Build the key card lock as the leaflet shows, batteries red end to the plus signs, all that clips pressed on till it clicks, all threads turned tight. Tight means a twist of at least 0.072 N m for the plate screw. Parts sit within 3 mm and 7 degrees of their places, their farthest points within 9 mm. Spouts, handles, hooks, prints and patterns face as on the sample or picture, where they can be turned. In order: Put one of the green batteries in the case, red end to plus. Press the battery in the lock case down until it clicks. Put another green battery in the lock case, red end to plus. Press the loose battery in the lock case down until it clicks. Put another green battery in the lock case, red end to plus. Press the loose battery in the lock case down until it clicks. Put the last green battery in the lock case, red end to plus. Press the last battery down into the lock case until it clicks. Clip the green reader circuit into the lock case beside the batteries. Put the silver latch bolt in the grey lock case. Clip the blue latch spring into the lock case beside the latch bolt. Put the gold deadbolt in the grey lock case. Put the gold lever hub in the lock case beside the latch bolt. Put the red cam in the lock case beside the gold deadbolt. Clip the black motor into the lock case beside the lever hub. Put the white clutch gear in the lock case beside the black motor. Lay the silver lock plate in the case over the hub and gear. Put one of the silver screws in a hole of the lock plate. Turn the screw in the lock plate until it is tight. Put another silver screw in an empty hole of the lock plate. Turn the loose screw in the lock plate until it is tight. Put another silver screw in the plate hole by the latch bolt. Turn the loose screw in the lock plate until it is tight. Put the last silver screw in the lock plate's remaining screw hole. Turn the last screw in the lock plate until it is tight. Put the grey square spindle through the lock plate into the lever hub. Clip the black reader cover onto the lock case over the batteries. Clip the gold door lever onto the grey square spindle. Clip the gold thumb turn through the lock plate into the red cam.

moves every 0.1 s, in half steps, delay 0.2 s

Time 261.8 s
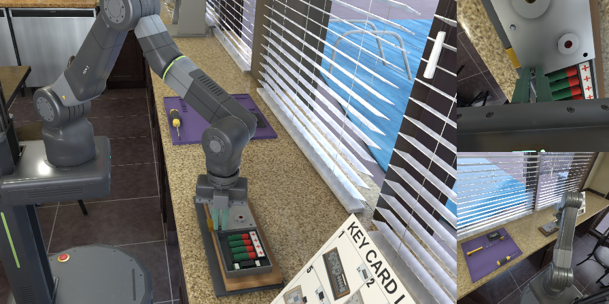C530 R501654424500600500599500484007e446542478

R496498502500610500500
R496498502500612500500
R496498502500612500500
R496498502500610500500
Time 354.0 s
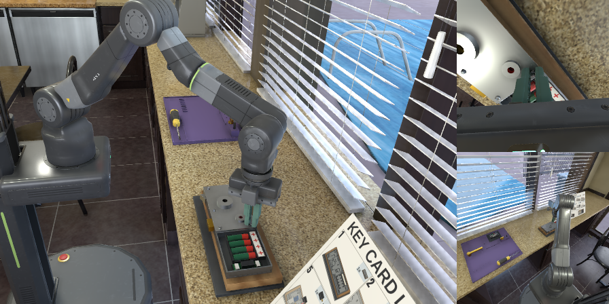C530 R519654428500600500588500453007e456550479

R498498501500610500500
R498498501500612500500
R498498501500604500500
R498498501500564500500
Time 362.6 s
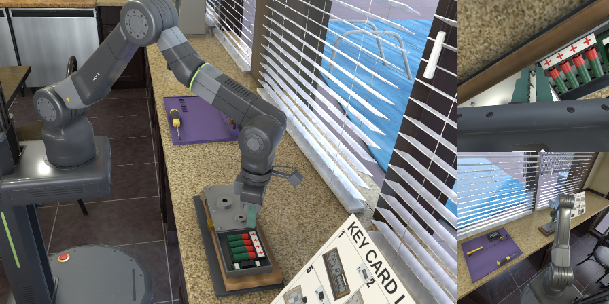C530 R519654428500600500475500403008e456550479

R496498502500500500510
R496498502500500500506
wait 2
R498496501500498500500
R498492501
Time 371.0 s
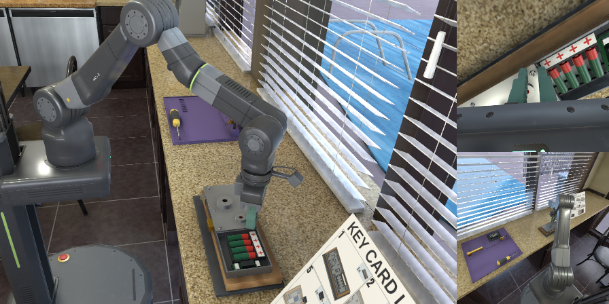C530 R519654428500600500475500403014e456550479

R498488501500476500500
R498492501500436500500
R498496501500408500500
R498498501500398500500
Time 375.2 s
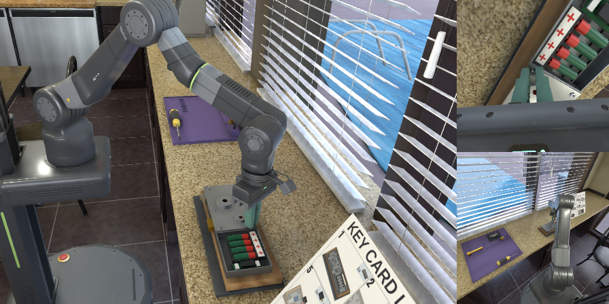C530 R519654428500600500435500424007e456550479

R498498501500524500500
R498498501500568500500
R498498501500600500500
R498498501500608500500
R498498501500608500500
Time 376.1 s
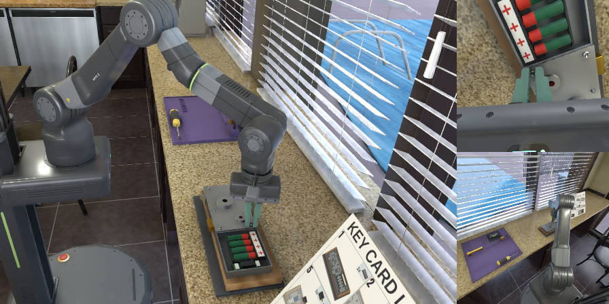C530 R519654428500600500404500528007e456550479

R498498501500610500500
R498498501500608500500
R496498502500608500500
R496498502500610500500
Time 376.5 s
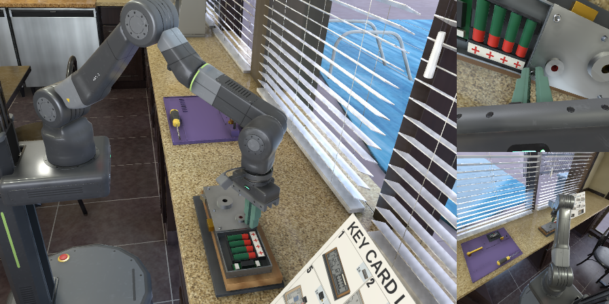C530 R519654428500600500455500589007e456550479

R496498502500610500500
R498498501500610500500
R498498501500610500500
R498498501500610500500
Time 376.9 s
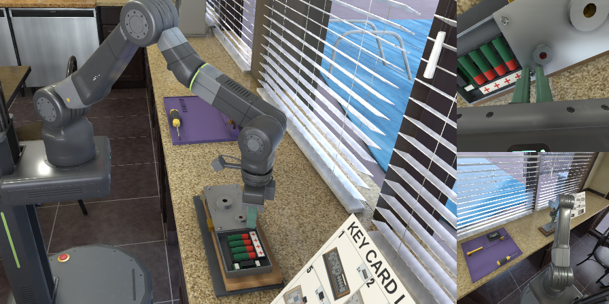C530 R519654428500600500534500594007e456550479

R496498502500610500500
R496498502500610500500
R498498501500610500500
R498498501500610500500
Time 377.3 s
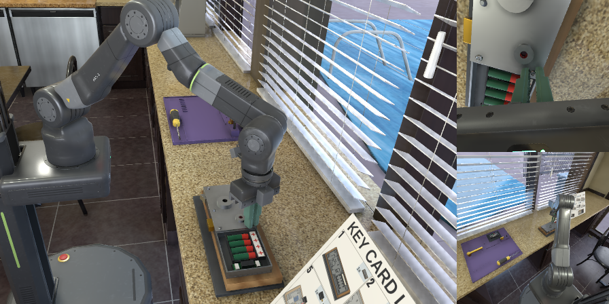C530 R519654428500600500592500540008e456550479

R498498501500612500500
R498498501500612500500
R498498501500610500500
R496498502498586501500
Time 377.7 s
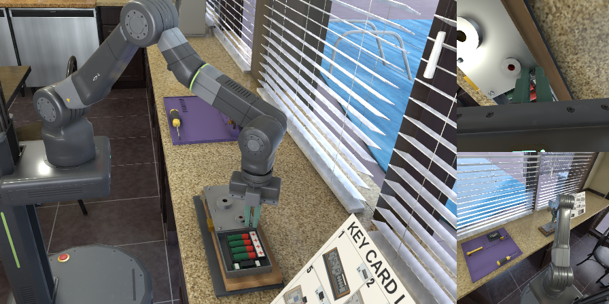C530 R519654428500600501591500460007e456550479

R496498502497542499500
hold
R499498503500502500500
hold
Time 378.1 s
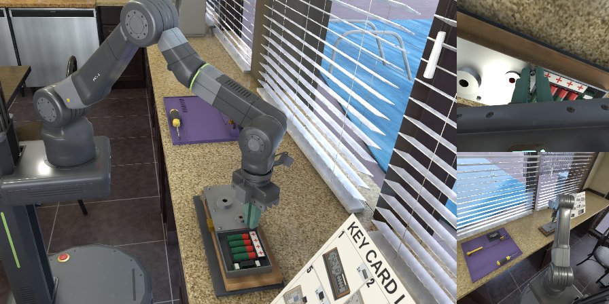C530 R519654428500600500562500422008e456550479

hold
R498498501502500499510
R498498501502500499504
hold
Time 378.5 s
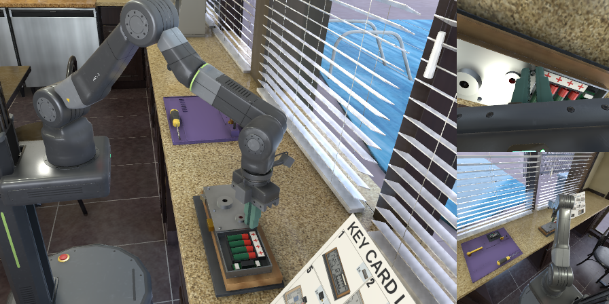C530 R519654428500600500561500421008e456550479

hold
R497498504
hold
hold
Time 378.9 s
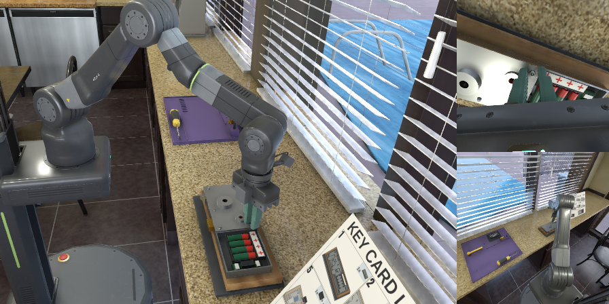C530 R519654428500600500561500421012e456550479

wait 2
R498476501
R498458501
R496466502
R496488502
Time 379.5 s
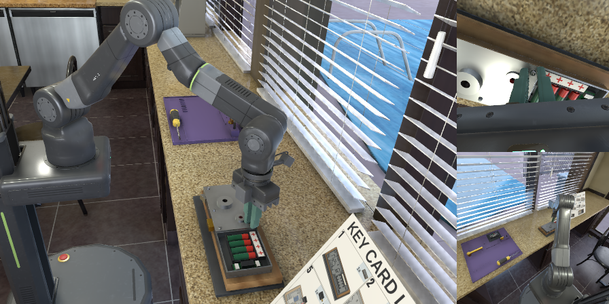C530 R519651428500600500561500421012e455548480

hold
hold
R497496520500496500506
R495494541500490500500
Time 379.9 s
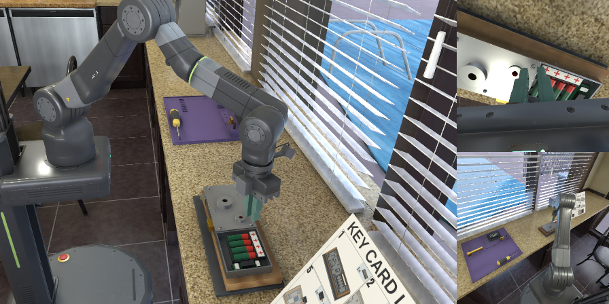C530 R519649429500600500561500421012e454548480

R495494566499484498500
R493496585499480498500
R495498600500478500500
R494498608500476500500
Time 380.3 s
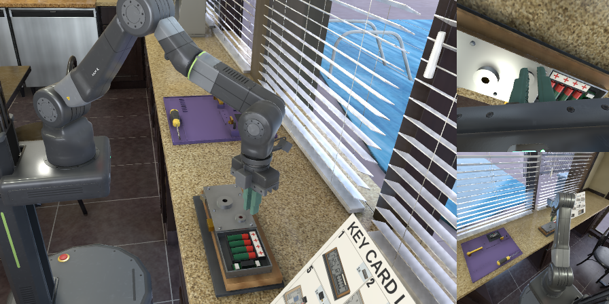C530 R519648439501600500568500427018e452543487

R493498610500476500500
R491498611500474500500
R493498610500474500500
R492496608500476500500
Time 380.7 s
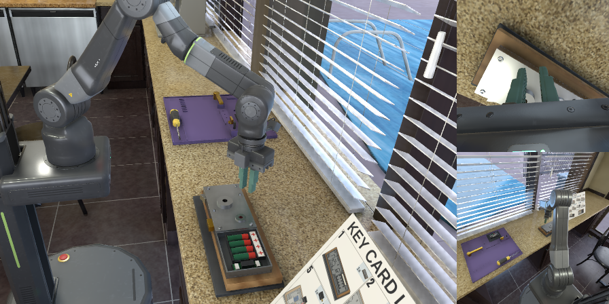C530 R518648459500600500579499438018e450538496

R492498608501476502500
R493498610503474501500
R493498610502474499500
R493498610500476500500
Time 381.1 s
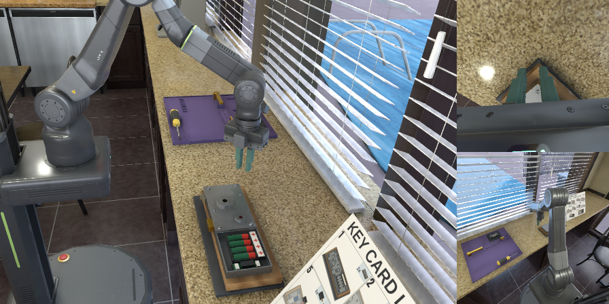C530 R516648485500600500590500456018e446533511

R493498610500476500500
R495498609502474499500
R494498608502474499500
R492500608500476500500
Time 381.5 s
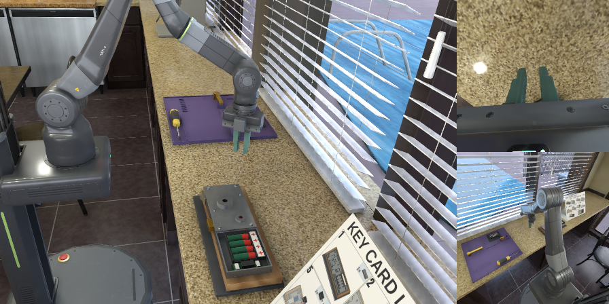C530 R515648509500600500597500474018e443531522

R493500610500476500500
R493498610501474502500
R493498606503476501500
R495498600502478499500
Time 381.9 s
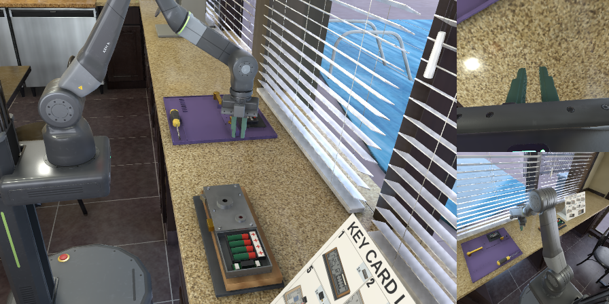C530 R514648530500600499600500490018e442531530

R495498589502478499500
R494500578500480500500
R495502564500486500500
R496502552500490500500
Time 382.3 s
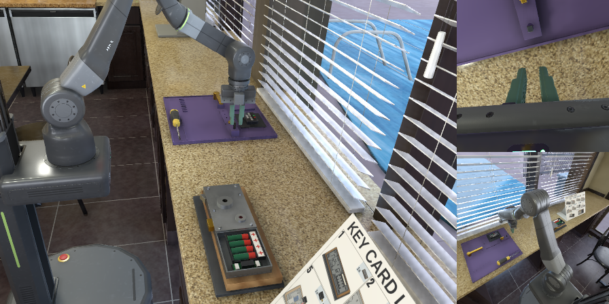C530 R513648554500600500599500510018e441532542

R496506531502492499500
R498508517
R498506505
hold
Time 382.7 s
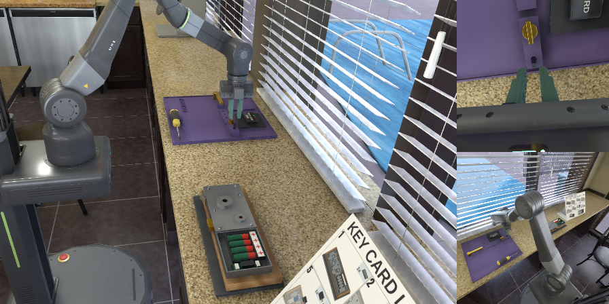C530 R512649564500600500598500517018e441534546

hold
hold
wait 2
R500498496
hold
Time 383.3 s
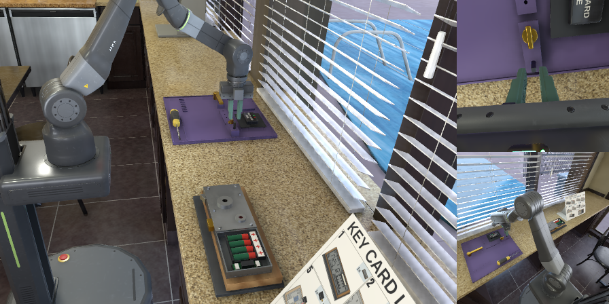C530 R512650564500600500598500517018e441534546

hold
hold
R499510498500502500500
R499522498500504500500
R500526500
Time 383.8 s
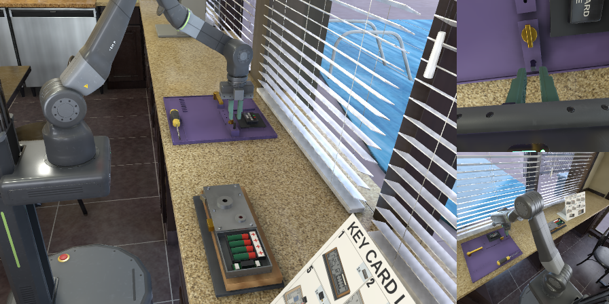C530 R512650564500600500598500517018e442534546

R498524501
R497520499
R499514498
R499506498
